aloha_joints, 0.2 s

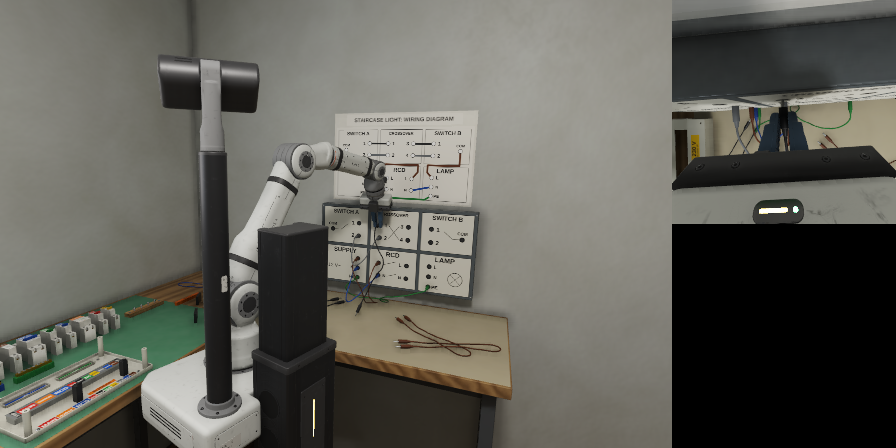R joints 93 25 75 10 58 -24, 53 -657 319, 12 -39 -91, -96 -29 0, 10. Torso joints 480. Base. Camera -730 605 556, 61 -78 -16, -79 -62 2
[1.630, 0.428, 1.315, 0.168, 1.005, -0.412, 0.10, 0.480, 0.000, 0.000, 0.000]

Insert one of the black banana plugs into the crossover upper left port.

[1.622, 0.458, 1.272, 0.162, 1.013, -0.399, 0.00, 0.480, 0.000, 0.000, 0.000]
